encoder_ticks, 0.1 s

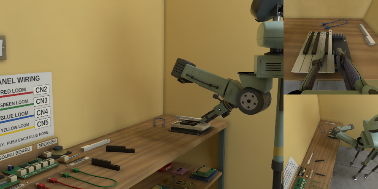R joints 23 108 105 131 123 107 -136, 448 -416 58, 77 -24 -59, -29 -96 0, 33. Torso joints 618. Base. Camera 315 1402 440, 25 -96 -14, -97 -26 0
2305,3277,3241,3541,3448,3260,501,33,618,0,0,2048

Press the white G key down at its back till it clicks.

2295,3290,3217,3543,3431,3262,515,30,618,0,0,2048
